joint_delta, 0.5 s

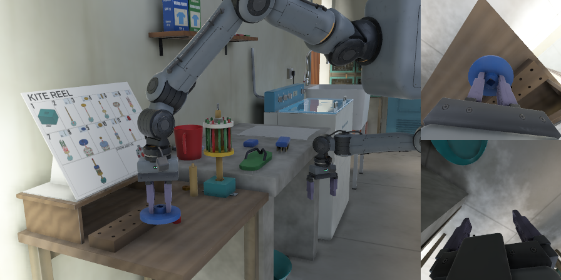R joints 9 -7 -40 76 -2 -87 42, 388 52 598, 0 0 -100, 0 -100 0, 94. L joints 40 119 -106 85 -29 25 54, 9 770 792, 0 1 -100, 25 97 1, 30. Torso joints 338. Base. Camera -897 925 1147, 93 -30 -21, -31 -95 -3

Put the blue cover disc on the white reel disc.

L447611705686368465563471 B500500500
